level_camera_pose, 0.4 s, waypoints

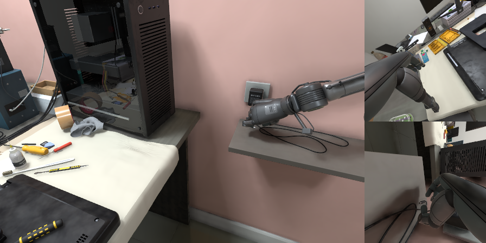R 282 493 757, 5 74 67, -100 6 1, 15, tips 20 32 128, 21 79 130, 7 52 89, -12 48 79, -26 47 71. L -499 256 -182, 0 100 0, 94 0 -33, 114, tips 18 13 147, 25 -124 148, 5 -124 149, -15 -125 145, -33 -123 122. Camera 522, -2 52 85, 100 3 0
R570623439505574567400506501015t500500500i500500500m500500500r500500500l500500500 L375564204500600500594500467114t500500500i500500500m500500500r500500500l500500500

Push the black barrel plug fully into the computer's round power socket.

R566627445496570571401504491016
